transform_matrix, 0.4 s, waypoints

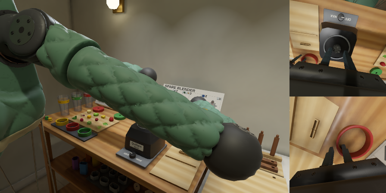R 531 -707 44, 0 0 -100, 90 43 0, 26. L 445 -459 181, 0 0 -100, 35 94 0, 36. Base. Camera -314 -654 524, 93 25 -28, 27 -96 3
right matrix: -0.428 0.904 0.000 0.531 0.904 0.428 0.002 -0.707 0.002 0.001 -1.000 0.044; gripper: 0.026
left matrix: -0.935 0.354 0.001 0.445 0.354 0.935 0.002 -0.459 0.000 0.002 -1.000 0.181; gripper: 0.036
base: 0.000 0.000 0.000

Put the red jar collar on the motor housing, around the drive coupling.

right matrix: -0.428 0.904 -0.001 0.532 0.904 0.428 0.003 -0.706 0.003 0.000 -1.000 0.023; gripper: 0.000
left matrix: -0.935 0.354 0.000 0.471 0.354 0.935 -0.006 -0.380 -0.003 -0.006 -1.000 0.208; gripper: 0.076
